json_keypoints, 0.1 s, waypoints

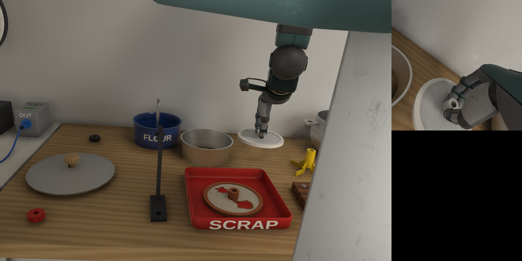R 479 -207 75, 0 0 -100, 88 -47 0, 13, tips 15 31 124, 24 60 125, 6 59 125. Camera -205 274 384, 86 -36 -37, -36 -93 9
{"arm": {"points": [478.7, -206.5, 194.8, 464.7, -198.9, 74.7, 493.6, -214.4, 74.9], "thumb": [15.4, 31.4, 123.8], "index": [24.0, 59.9, 125.4], "middle": [5.6, 58.6, 125.1]}}

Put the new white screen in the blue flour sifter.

{"arm": {"points": [487.8, -192.0, 244.3, 478.4, -187.1, 124.3, 497.1, -196.9, 124.3], "thumb": [16.3, 43.3, 120.2], "index": [22.7, 53.3, 123.3], "middle": [5.5, 53.7, 123.1]}}
